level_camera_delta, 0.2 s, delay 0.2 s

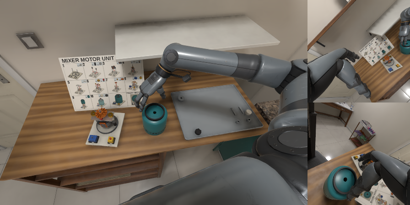R -8 486 362, 0 100 0, -87 0 -49, 96, tips 17 -13 122, 29 106 123, 6 107 125, -13 40 66. L -423 108 137, -1 100 0, -1 0 -100, 96, tips 17 13 122, 29 -106 123, 6 -107 125, -18 -107 121. Base. Head -20 54. Camera 1591, 0 80 59, 100 0 0

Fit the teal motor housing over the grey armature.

R519523511500510500500t500500500i500500501m500500500r500500500 L500500500500500500500 B500500500
